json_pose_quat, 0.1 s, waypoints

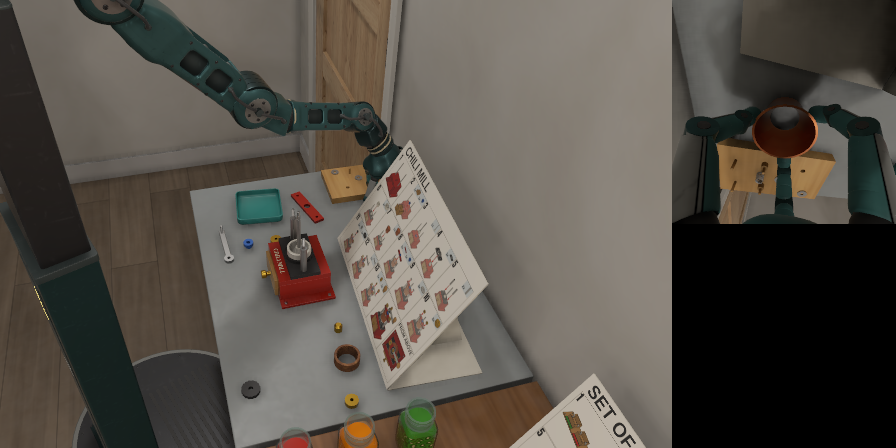R 592 -112 46, 0 0 -100, -77 64 0, 63, tips 0 -39 152, 36 21 152, -34 20 152. Base. Camera -202 -985 1025, 45 59 -67, 81 -58 3
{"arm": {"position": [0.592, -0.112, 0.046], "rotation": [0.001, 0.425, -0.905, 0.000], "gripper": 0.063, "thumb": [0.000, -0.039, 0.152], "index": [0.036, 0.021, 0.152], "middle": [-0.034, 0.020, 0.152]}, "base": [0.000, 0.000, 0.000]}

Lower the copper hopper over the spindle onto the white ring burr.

{"arm": {"position": [0.595, -0.109, 0.056], "rotation": [0.000, 0.425, -0.905, 0.003], "gripper": 0.049, "thumb": [0.000, -0.025, 0.148], "index": [0.018, 0.010, 0.147], "middle": [-0.018, 0.010, 0.147]}}
